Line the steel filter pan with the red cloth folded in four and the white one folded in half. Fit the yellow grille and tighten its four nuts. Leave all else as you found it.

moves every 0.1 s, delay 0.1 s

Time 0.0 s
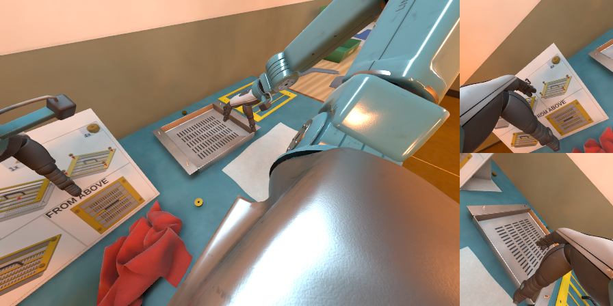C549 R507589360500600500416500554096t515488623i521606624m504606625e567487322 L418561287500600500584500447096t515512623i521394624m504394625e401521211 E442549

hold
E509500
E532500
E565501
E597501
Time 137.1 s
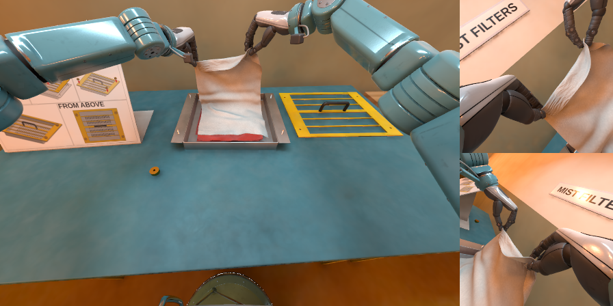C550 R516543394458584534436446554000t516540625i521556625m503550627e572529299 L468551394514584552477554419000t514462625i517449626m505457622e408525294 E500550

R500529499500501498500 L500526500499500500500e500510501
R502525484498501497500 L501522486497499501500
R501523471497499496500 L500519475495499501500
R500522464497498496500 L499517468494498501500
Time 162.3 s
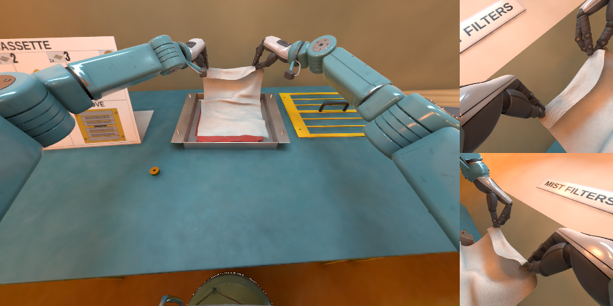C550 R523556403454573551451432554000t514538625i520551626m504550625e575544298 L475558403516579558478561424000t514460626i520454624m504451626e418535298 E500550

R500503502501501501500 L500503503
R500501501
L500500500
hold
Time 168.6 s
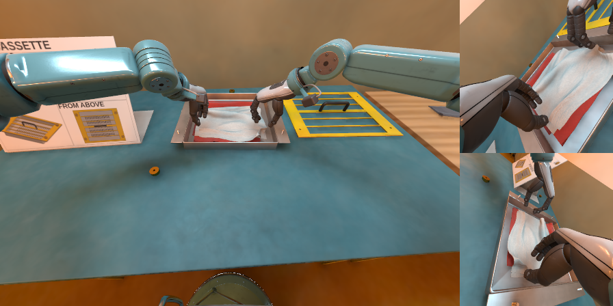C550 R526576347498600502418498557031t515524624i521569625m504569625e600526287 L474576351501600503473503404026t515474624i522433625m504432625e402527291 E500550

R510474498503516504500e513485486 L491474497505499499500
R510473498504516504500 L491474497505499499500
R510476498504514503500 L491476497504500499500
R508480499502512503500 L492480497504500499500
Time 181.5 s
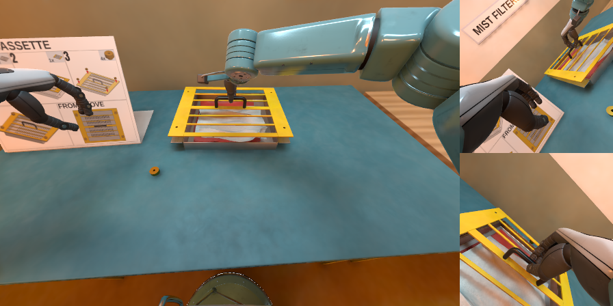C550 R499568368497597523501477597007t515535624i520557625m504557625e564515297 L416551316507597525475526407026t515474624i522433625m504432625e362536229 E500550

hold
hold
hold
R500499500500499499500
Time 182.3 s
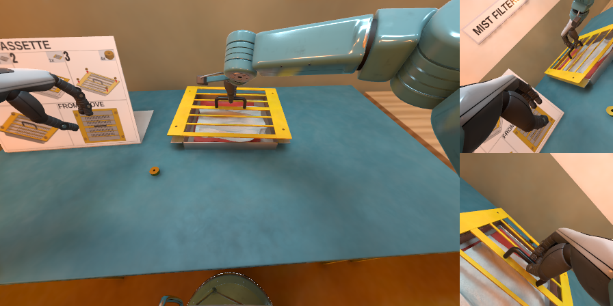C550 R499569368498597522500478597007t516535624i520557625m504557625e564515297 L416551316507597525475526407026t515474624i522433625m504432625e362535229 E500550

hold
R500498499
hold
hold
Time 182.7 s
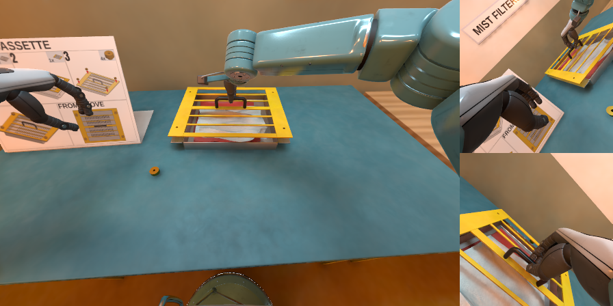C550 R499569368498597522499478597007t516535624i520557625m504557625e564515297 L416551316507597525475526407026t515474624i522433625m504432625e362535229 E500550

hold
R500498500
hold
R500499500
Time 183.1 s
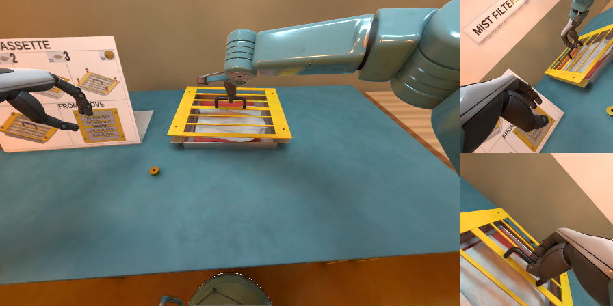C550 R499568368498597522499478597007t516535624i520557625m504557625e564515297 L416551316507597525475526407026t515474624i522433625m504432625e362535229 E500550

R500500499500499500500
R501500499e501497499
R501500500500499500500
R500499500
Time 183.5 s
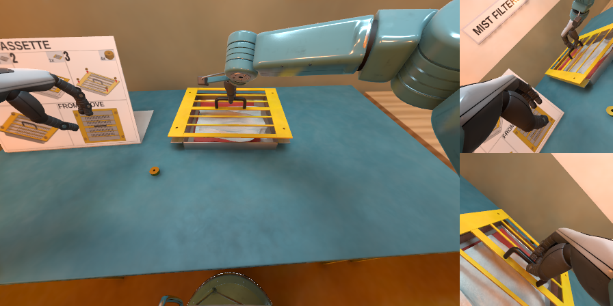C550 R500569368498597522498478597007t516535624i520557625m504557625e564515297 L416551316507597525475526407026t515474624i522433625m504432625e362536229 E500550

Rt501517494
R500499499
R500499499
hold
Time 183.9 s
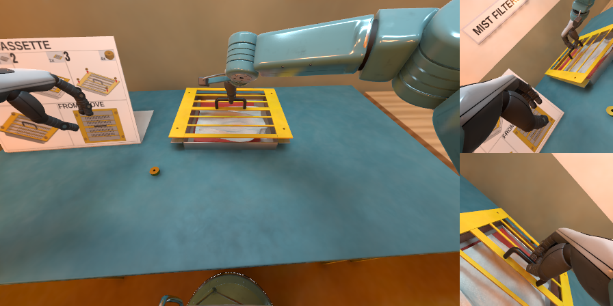C550 R499569368498597522498478597007t515535624i520557625m504557625e564515297 L416551317507597525475526407026t515474624i522433625m504432625e362536229 E500550

R500499500
hold
R500499499
R500499499
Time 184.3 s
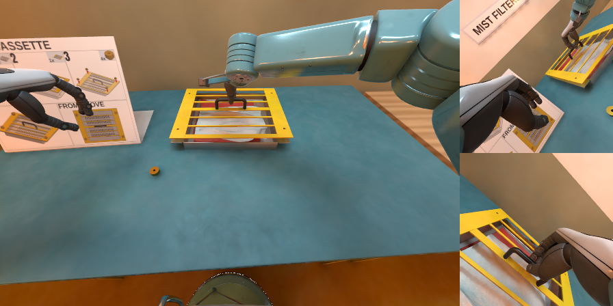C550 R499570368498597522498478597007t515535624i520557625m504557625e564515297 L416551317507597525475526407026t515474624i522433625m504432625e362536229 E500550

hold
R500500500
hold
hold
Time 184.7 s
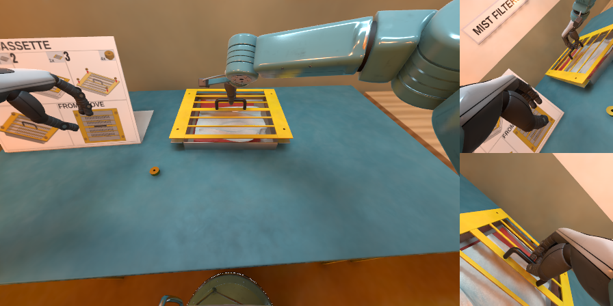C550 R499570368498597522498478597007t515535624i520557625m504557625e564515297 L416551317507597525475526407026t515474624i522433625m504432625e362536229 E500550

hold
hold
R500499499
R500500499
R500502499
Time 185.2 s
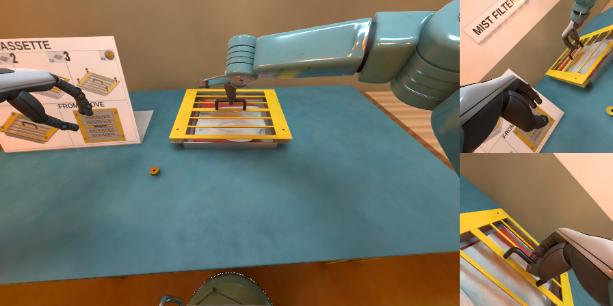C550 R499570368498597522498478597007t515535624i520557625m504557625e564515297 L416551317507597525475526407026t515474624i522433625m504432625e362536229 E500550

R500503500
R500504500
R500504499
R500502499
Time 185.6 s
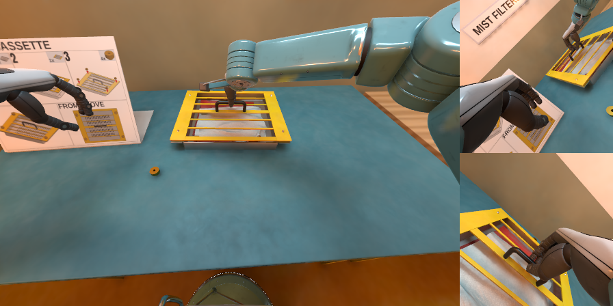C550 R499573368498597522498478597007t515535624i520557625m504557625e564516297 L416551317507597525475526407026t515474624i522433625m504432625e362536229 E500550

R500501499
hold
hold
hold
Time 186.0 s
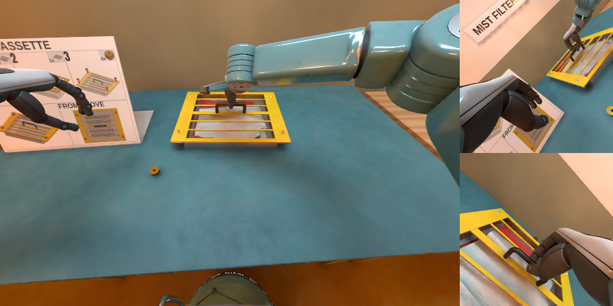C550 R499574368498597522498478597007t515535624i520557625m504557625e564517297 L416551317507597525475526407026t515474624i522433625m504432625e362536229 E500550

R500498498t501521492i500486494m500494497
R501498496
R502498492t501522492i499485494m500493497
R502498487
R503498483500499500500t501520492i499483493m500491496
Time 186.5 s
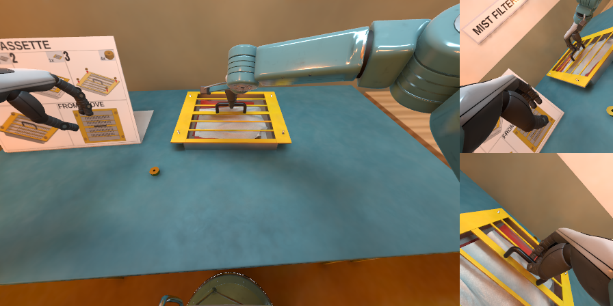C550 R500573366498597523498477597006t515537624i521558626m504558626e565517297 L416551316507597525475526407026t515474624i522433625m504432625e362535229 E500550

R503499480e511492496
R504499476500499500500e511492496
R505499473e512491495
R506499470499499500500e513492495
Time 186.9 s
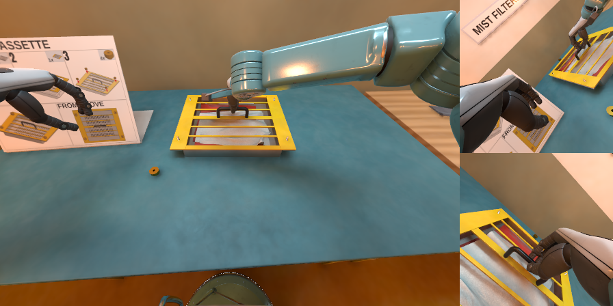C550 R501573358497597523497477597006t516537624i523558626m503558625e569514296 L416551316507597525475526407026t515474624i522433625m504432625e362536229 E500550

R507499468499498500500e513493495
R506499468e513493495
R506499468e511492494
R507499467499499500500e510495495
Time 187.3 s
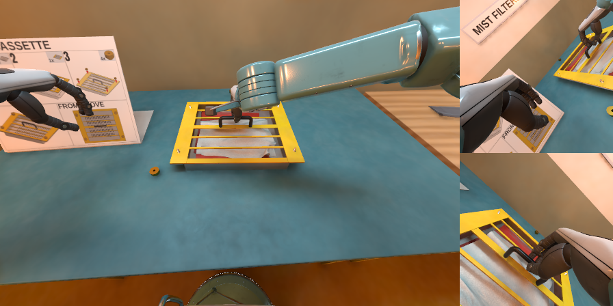C550 R504574346497597523496477597006t516537624i523558626m503558625e575512293 L416551317507597525475526407026t515474624i522433625m504432625e362536229 E500550

R507499467e509495495
R507499468499498500500e509493494
R506499468
R506499469
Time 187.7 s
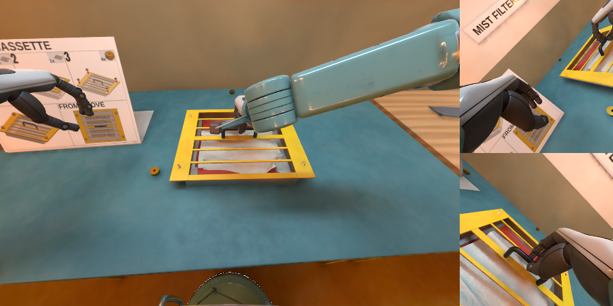C550 R507574333496597523494477597006t516537624i523558626m503558625e579509292 L416551317507597525475526407026t515474624i522433625m504432625e362536229 E500550

R505499471500499499500
R505499475
R505499478499499500500
R504499482499499500500e504496497
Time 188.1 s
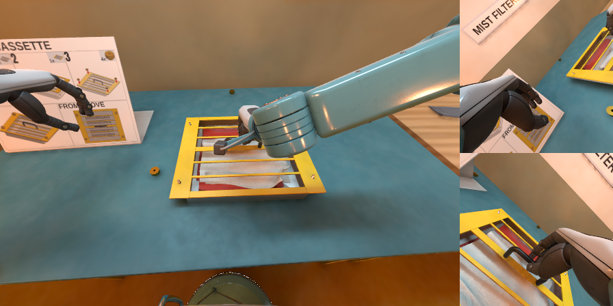C550 R509574323496597523493476597006t516537624i523558626m503558625e581508290 L416551317507597525475526407026t515474624i522433625m504432625e362536229 E500550

R503499485e501495497
R502499489e500496498
R501499492e500498499
Re499498499
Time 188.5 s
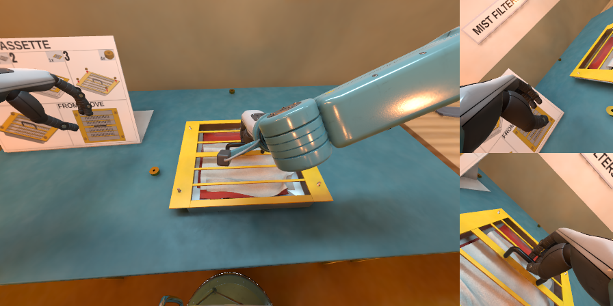C550 R510573318496597523492477597006t516537624i523558626m503558625e582506289 L416551316507597525475526407026t515474624i522433625m504432625e362536229 E500550

hold
hold
R500501497499499500500
hold
hold
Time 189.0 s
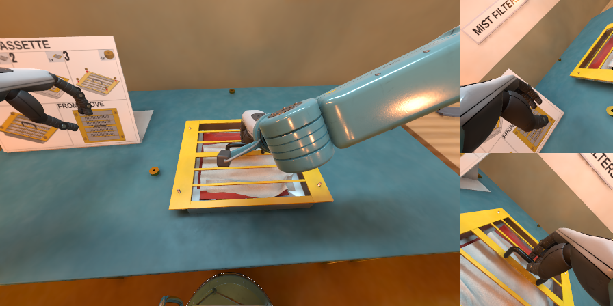C550 R510573317496597523492477597006t516537624i523558626m503558625e582506289 L416551316507597525475526407026t515474624i522433625m504432625e362535229 E500550

hold
hold
hold
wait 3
Ri497482492m501491496
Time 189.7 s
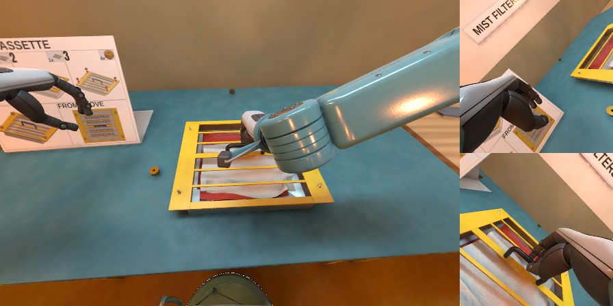C550 R510573317496597523492477597006t516537624i523558626m503558625e582506289 L416551316507597525475526407026t515474624i522433625m504432625e362535229 E500550

hold
R501501498t500516494i497486494m501493497
Rt500506498i499495498m500497499
Rt500499500i501501500m500501500
Ri501501500m500501500
R500500499t500499500i501502500m500502500
Rt500498500i501502500m500502500
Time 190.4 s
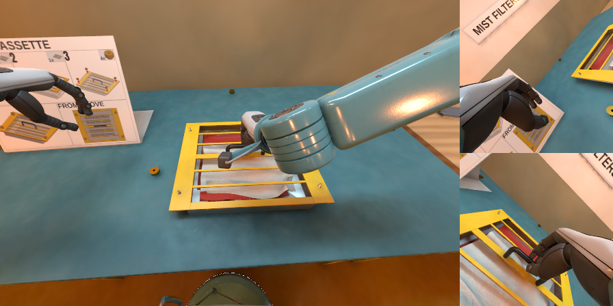C550 R510573317496597523492477597010t516535624i523560626m504560626e582506289 L416551316507597525475526407026t515474624i522433625m504432625e362535229 E500550

Rt500495500i501505500m500505500
Rt500490500i499509499m500509499
hold
hold
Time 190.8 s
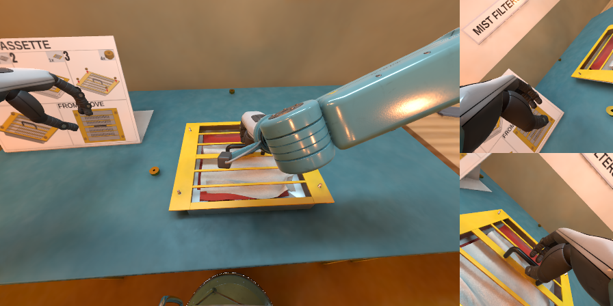C550 R510573317496597522492477597023t516528624i523567625m504566625e582506289 L416551316507597525475526407026t515474624i522433625m504432625e362536229 E500550

Ri499501500
hold
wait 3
R500496500
R500491500
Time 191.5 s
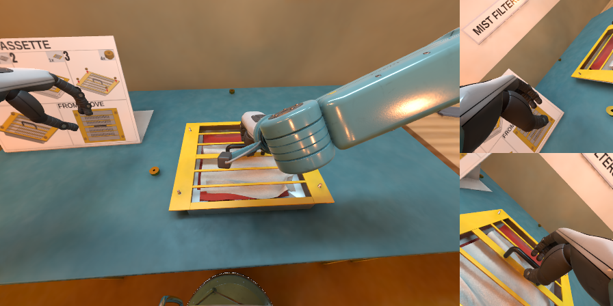C550 R510573317496597522492478597030t516525624i521569625m503569625e582506289 L416551316507597525475526407026t515474624i522433625m504432625e362536229 E500550

R500482500
R500474500
R500470500e504483488
R500470500
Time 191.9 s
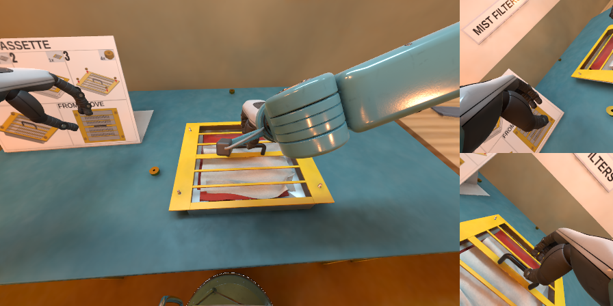C550 R510565317496597522492477597030t516525624i521569625m503569625e584503287 L416551316507597525475526407026t515474624i522433625m504432625e362536229 E500550

R500477500
R500486500
R500493500
hold
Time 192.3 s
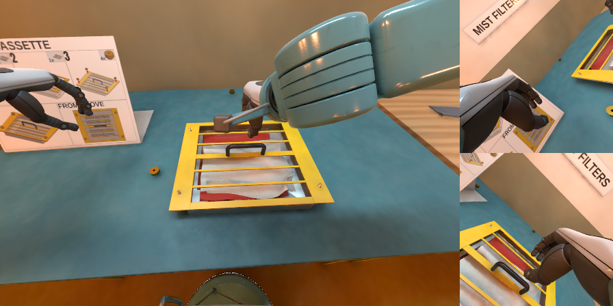C550 R510556317496597522492477597030t516525624i521569625m503569625e585498283 L416551316507597525475526407026t515474624i522433625m504432625e362536229 E500550

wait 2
Lt500501500i500498501
Lt500508502i500489503m500495502
Lt500521502i501478502m501483502
Lt500531500i502468499m502471501
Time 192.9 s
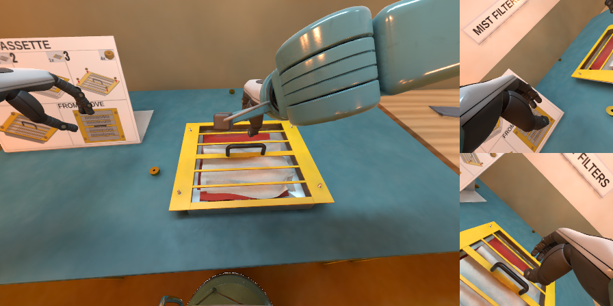C550 R510556317496597522492477597030t516525624i521569625m503569625e586498283 L416551316507597525475526407036t515479625i522426627m504429626e362536229 E500550

Lt500530497m502469499
Li501484497m502478498
hold
hold
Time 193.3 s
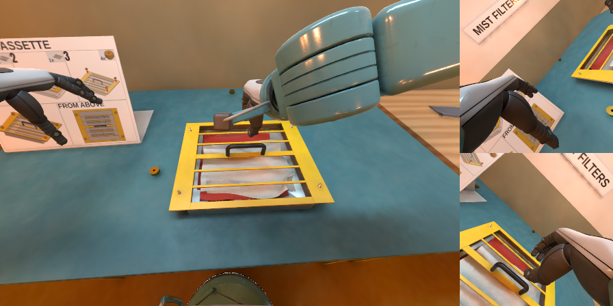C550 R510556317496597522492477597030t516525624i521569625m503569625e586498283 L416551316507597525475526407096t515511624i524397625m506396626e362536229 E500550

hold
Rt500499501i500502501
Rt499492502i500510503m501505502
Rt499480502i501520502m501517503
Rt500470499i502530499m502528501
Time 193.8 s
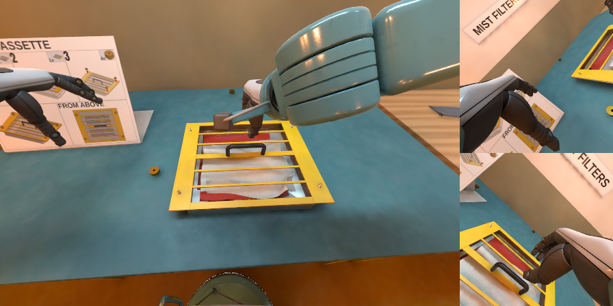C550 R510556317496597522492477597039t515520626i521576627m504572626e586498283 L416551316507597525475526407096t515512623i523396625m507394625e362536229 E500550

Rt500472497m502530499
Ri501516497m502521498
Ri501506498m501510498
hold
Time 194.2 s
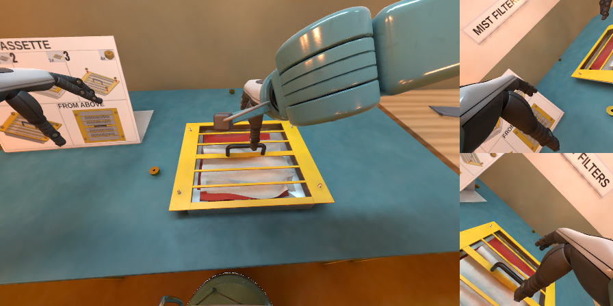C550 R510556317496597522492477597096t515490624i523604625m506605626e586498283 L416551316507597525475526407096t515512623i523396625m507394625e362536229 E500550

hold
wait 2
B499500502
B499501510
B500503522
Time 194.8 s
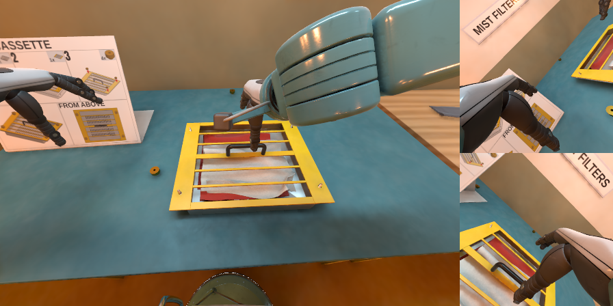C550 R510556317496597522492477597096t515488623i524606624m506606625e586498282 L416551316507597525475526407096t515512623i523396625m507394625e362535230 E500550

B500505534
B500506545
B500507555
B499509562
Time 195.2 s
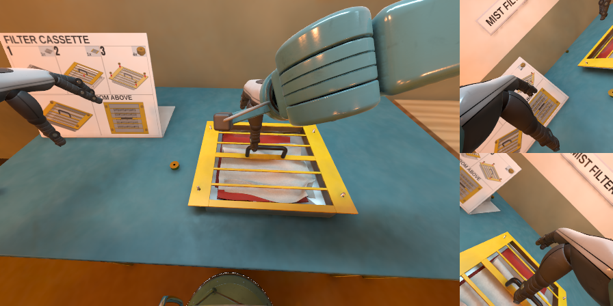C550 R510556317496597522492477597096t515488623i524606624m506606625e588498281 L416551316507597525475526407096t515512623i523396625m507394625e363535232 E500550

B499510568
B499510572
B499510575
B499510575
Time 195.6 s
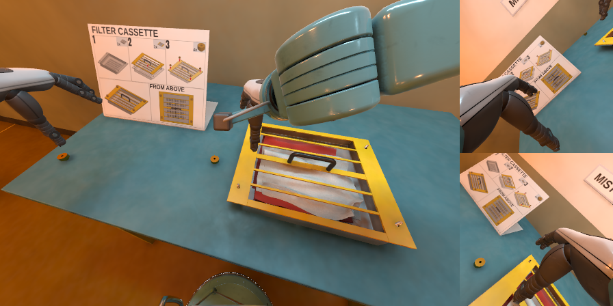C550 R510556317496597522492478597096t515488623i524606624m506606625e589498280 L416551316507597525475526407096t515512623i523396625m507394625e364536233 E500550

B499509573
B499509568
B499508563
B500507555
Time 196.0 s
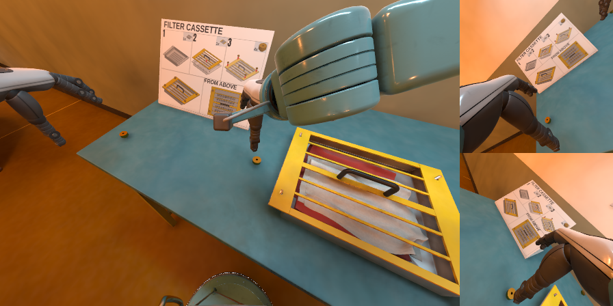C550 R510556317496597522492478597096t515488623i524606624m506606625e588498281 L416551316507597525475526407096t515512623i523396625m507394625e363536233 E500550

B500506546
B500505535
B500504524
B500502512
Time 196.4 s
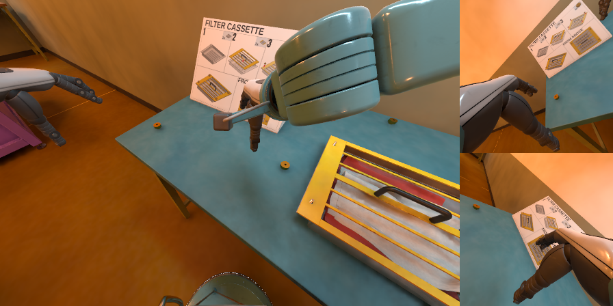C550 R510556317496597522492478597096t515488623i524606624m506606625e587498282 L416551316507596525475526407096t515512623i523396625m507394625e363536231 E500550

hold
hold
hold
hold
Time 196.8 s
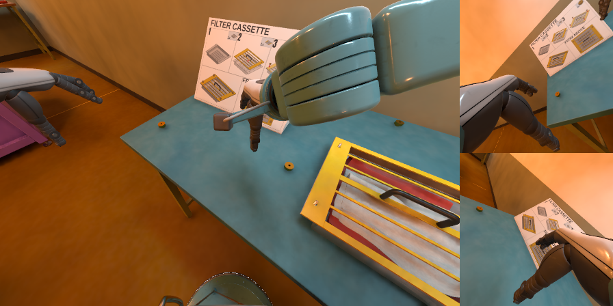C550 R510556317496597522492477597096t515488623i524606624m506606625e585498283 L416551316507597525475526407096t515512623i523396625m507394625e362536229 E500550

hold
hold
R506500502500501500500t500502501i500494501m500496500 L505501500500501500500t500497501i500503500m500503500
R513501504499502500500t500508501i500488501m500491500 L511501500499503501500t500492501i500508500m500509500
R524502507499504500500t500511501i500486501m500488500 L521502500499505501500t500489501i500510500m500512500
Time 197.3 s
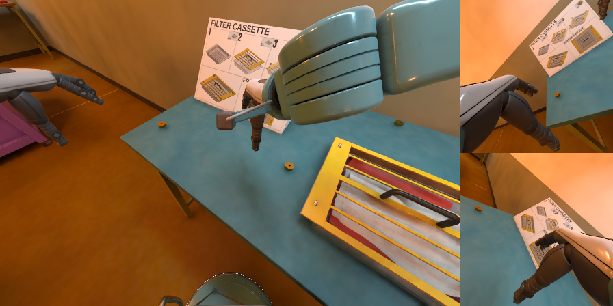C550 R511556317496597522493478597096t515489623i524602625m506604625e586498283 L417551316507597525474526407096t515511623i523399626m507396625e362535230 E500550

R535502511498506501500t500513501i500488500m500488500 L530503499499508501500t500488500i501507499m500512500
R544503514498508501500i500489500m500488500e536511484 L538505499498510502500t500488500i501508499m500512500
R550503516498509500500i500489500m500488500e537512480 L543505499498511502500t500488500i500511500m500512500
R552503516498509500500t500503498i500490500m500488500e536514478 L544505499498511502500t500486500i500512500m500512500
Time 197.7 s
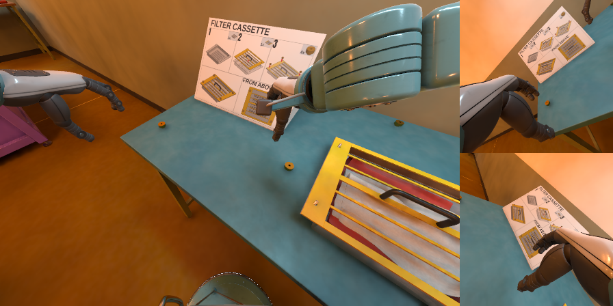C550 R527557322497598520502480598068t515504626i524585626m506588625e598502278 L431552316507597522462523410069t515495624i524411625m507411625e363533238 E500550

R553503516498509500500t500507499i500495500m500495500e533516477 L544505499498511502500t500497500i500501500m500501500
R552502517498509500500t500509500i500497500m500495500e530517478 L545505499498512502500t501492500i500503500m500503500
R552503517497509501500t501500500m500499500e526517478 L545505499498512502500t500498500i500504500m500504500
R552504516497509501500t501505500i500496500m500495500e523516478 L544505500498511501500t500497500i500505500
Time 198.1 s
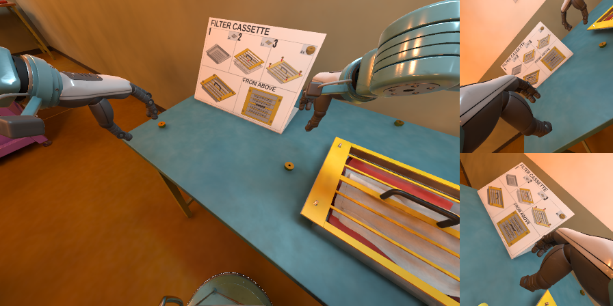C550 R550558329499599517515484598053t515511625i524578626m506579625e613509268 L450555315507598518446519418052t515486624i524418626m507418625e368528253 E500550

R552503516498509500500t500501500i500499500m500498500e521516479 L544505499498511501500t500497500i500502500m500502500
R552503516498509500500t500505500i500501500m500499500e516514482 L544505499498512502500t501489499i499505500m500505499
R552503516498509500500i500500499m500499500 L545505500498512502500t500499500i500502500m500502500
R553503516498509500500t500511499i499495499m500495499 L545505499498511502500i500500499m499500500e531489533
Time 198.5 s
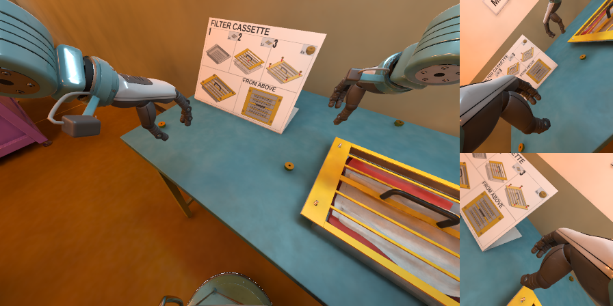C550 R572560336500599513528488595049t515513625i524577626m506577625e622515259 L469557315507599513433514428040t516479624i523424626m507424625e378523269 E500550

R553503517498509500500t500502500i500501500m500501500 L545505499498511502500i500498500m500498500
R552503517498509500500 L544505499498511502500t500503500i500499500
R551503516498509500500 L544505499498512501500
R552503516498509500500t500499500i500501500m500501500e502503497 L544505499498512501500
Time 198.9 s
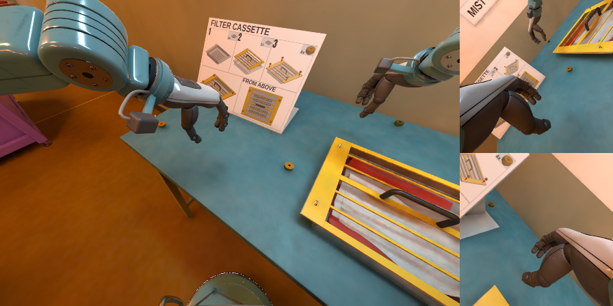C550 R595561343500600509540491591045t515517625i524577625m506577625e625520255 L488559314505599509421510439045t515483624i524423625m506423625e392519283 E500550

R552503516498509500500e500500500 L545505499498511502500
R552503517498509500500e498500504 L545505500498511502500
R552503517498509500500e496500509 L545505499498512501500
R552503517498509500500e494499512 L544505499499512501500
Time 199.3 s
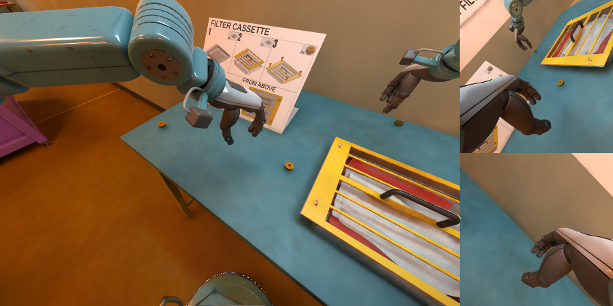C550 R618562349501600505552495585046t515517624i524577625m506577625e625521255 L508561314503600505412505454046t515484624i524423625m506423625e410519293 E500550

R552503516498509500500 L544505499499511502500
R552504515498509500500 L544506499498511502500
R550506516498509500500 L543508500498510501500e544507507
R544513514499507500500 L538514500499509501500e538508504
